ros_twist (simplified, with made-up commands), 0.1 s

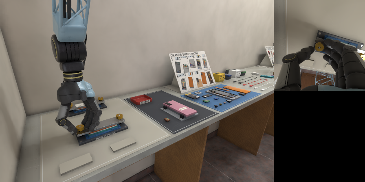R 760 145 59, 0 0 -100, 1 -100 0, 31, tips 0 -29 175, 30 25 178, 0 26 178, -30 26 178. Base. Camera 278 323 358, 68 -66 -33, -70 -71 -1

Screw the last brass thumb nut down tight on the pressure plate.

twist: {linear: {x: 0.012, y: -0.021, z: 0.000}, angular: {x: -0.02, y: 0.00, z: 1.96}}
gripper: {position: 0.031}
thumb: {thumb_x: 0.000, thumb_y: 0.000, thumb_z: 0.000}
index: {index_x: 0.000, index_y: 0.000, index_z: 0.000}
middle: {middle_x: 0.000, middle_y: 0.000, middle_z: 0.000}
ring: {ring_x: 0.000, ring_y: 0.000, ring_z: 0.000}
cmd_vel: {linear: {x: 0.000, y: 0.000}, angular: {z: 0.00}}
